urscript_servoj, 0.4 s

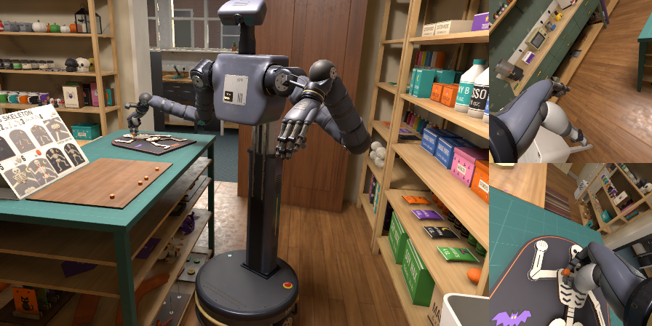R joints -35 28 69 103 22 -80 39, 127 -729 918, 0 0 -100, 4 -100 0, 3, tips 15 34 125, 16 60 126, 7 44 66, -10 42 58, -21 41 53. L joints 1 57 37 122 66 -100 10, 409 460 1126, 0 0 -100, -100 0 0, 96, tips 15 12 123, 21 -106 124, 4 -106 125, -13 -107 122, -28 -104 102. Torso joints 766. Base. Camera 1185 927 1382, -74 -60 -32, -64 77 3
servoj([-0.6053, 0.4924, 1.2004, 1.7954, 0.3769, -1.3907, 0.6767]) # right
rq_move(247) # right
set_thumb([0.015, 0.034, 0.125]) # right
set_index([0.016, 0.060, 0.126]) # right
set_middle([0.007, 0.044, 0.066]) # right
set_ring([-0.010, 0.042, 0.058]) # right
set_little([-0.021, 0.041, 0.053]) # right
servoj([0.0218, 1.0021, 0.6429, 2.1257, 1.1501, -1.7533, 0.1733]) # left
rq_move(0) # left
set_thumb([0.015, 0.012, 0.123]) # left
set_index([0.021, -0.106, 0.124]) # left
set_middle([0.004, -0.106, 0.125]) # left
set_ring([-0.013, -0.107, 0.122]) # left
set_little([-0.028, -0.104, 0.102]) # left
set_torso([0.766])
set_base([0.000, 0.000, 0.0000])

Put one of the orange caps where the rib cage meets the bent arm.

servoj([-0.5994, 0.4813, 1.1880, 1.7819, 0.3667, -1.3668, 0.6759]) # right
rq_move(255) # right
set_thumb([0.016, 0.039, 0.123]) # right
set_index([0.017, 0.055, 0.124]) # right
set_base([0.000, 0.000, 0.0002])
